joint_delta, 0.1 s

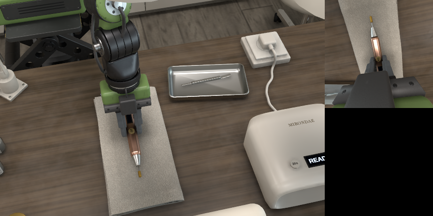R joints 70 55 1 98 5 16 19, 169 -454 39, 0 -21 -98, -100 1 0, 22. Torso joints 210. Camera 142 -955 782, 11 58 -80, 98 -21 -1

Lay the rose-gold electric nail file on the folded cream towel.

R500508500495500499502478
